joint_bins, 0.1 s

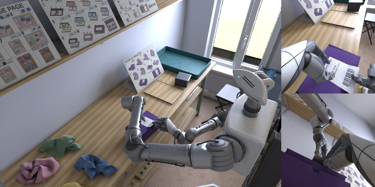R joints 16 25 -61 120 102 68 -93, 562 -30 96, 95 6 -31, 31 -6 95, 0, tips 18 45 134, 18 57 135, 7 47 73, -11 43 65. L joints 65 30 -57 85 84 -69 24, 648 -26 106, -47 -11 -88, -65 71 26, 16, tips 15 -28 135, 16 -74 136, 7 -47 80, -11 -44 71. Torso joints 717. Base. Camera 36 859 1172, 46 -64 -62, -82 -58 -1

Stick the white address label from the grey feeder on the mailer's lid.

128 128 129 127 128 128 128 0 128 128 128 128 128 128 128 128 127 128 128 127 128 128 128 128 128 128 128 41 128 128 128 128 128 128 128 128 128 128 128 128 128 128 128 128
